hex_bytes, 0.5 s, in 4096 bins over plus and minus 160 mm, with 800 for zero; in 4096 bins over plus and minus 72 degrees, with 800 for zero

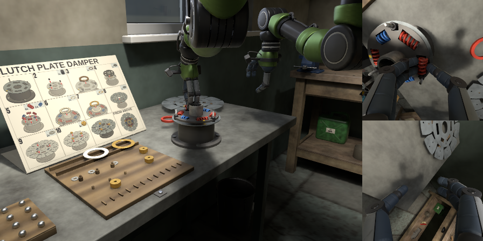R 280 199 1046, -16 79 59, -20 -61 76, 60, tips 0 -39 145, 12 38 146, -12 38 146. L 29 254 924, 4 99 -14, -28 15 95, 16, tips 0 16 146, 12 -17 147, -12 -17 147. Base. Camera 347, 0 32 95, 100 1 0

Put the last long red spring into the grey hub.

8008008008008008008518008008008008008008008008007F9802660800800800D018008498038007D28048007C4804800800800
